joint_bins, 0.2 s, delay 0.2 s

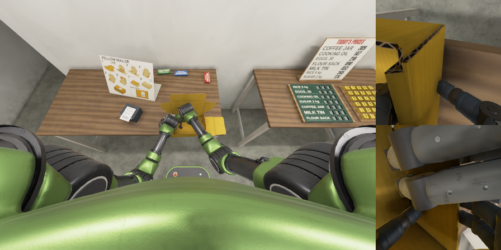R joints -31 12 76 1 -79 -57, 507 122 59, 12 71 -69, -5 70 71, 40, tips 0 -29 146, 12 28 147, -12 28 147. L joints -21 -6 96 -31 -90 -63, 457 126 31, 25 -20 -95, 0 98 -20, 3, tips 0 5 143, 12 -15 145, -12 -15 145. Torso joints 708. Base. Head 0 66. Camera 93 1 910, 41 0 -91, 0 -100 0

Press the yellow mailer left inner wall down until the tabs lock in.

128 128 128 128 128 128 81 128 128 128 128 128 128 128 128 128 128 128 128 128 128 128 0 128 128 128 128 128 128 128 128 128 128 128 128 128 128 128
